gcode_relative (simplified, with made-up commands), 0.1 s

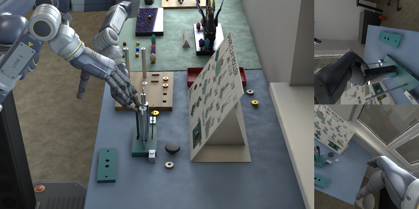R 361 -471 387, 0 0 -100, 100 0 0, 96, tips 15 -12 123, 21 106 124, 4 106 125, -13 107 122, -28 104 102. L 416 -183 152, 64 -17 -75, 23 97 -2, 7, tips 16 -31 124, 16 -61 126, 7 -45 62, -10 -43 56, -22 -42 51. Base. Camera 531 -1569 1100, -3 83 -56, 100 1 -3

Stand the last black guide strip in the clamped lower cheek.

T2 G91 G1 X-0.2 Y0.2 Z-0.9 A0.0 B0.0 C0.0 S0.0
